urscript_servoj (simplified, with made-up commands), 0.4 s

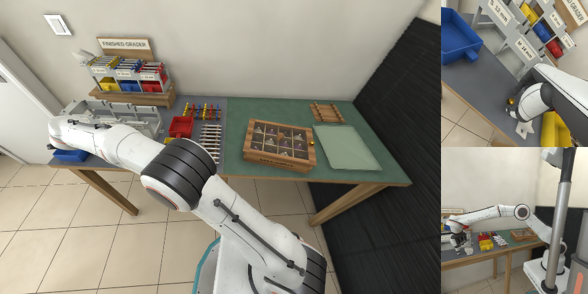R joints -72 43 64 -59 73 50, 400 667 22, 2 -12 -99, 97 25 -1, 17, tips 21 41 177, 21 97 178, 9 62 105, -14 57 94, -30 55 85. Torso joints 373. Base. Camera 16 171 614, 63 10 -77, 16 -99 0
servoj([-1.2522, 0.7575, 1.1182, -1.0245, 1.2708, 0.8730])
rq_move(223)
set_thumb([0.021, 0.041, 0.177])
set_index([0.021, 0.097, 0.178])
set_middle([0.009, 0.062, 0.105])
set_ring([-0.014, 0.057, 0.094])
set_little([-0.030, 0.055, 0.085])
set_torso([0.373])
set_base([0.000, 0.000, 0.0000])

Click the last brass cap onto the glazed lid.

servoj([-1.2505, 0.7616, 1.1171, -1.0158, 1.2740, 0.8659])
rq_move(242)
set_thumb([0.022, 0.047, 0.177])
set_index([0.022, 0.088, 0.179])
set_base([0.000, 0.000, 0.0002])
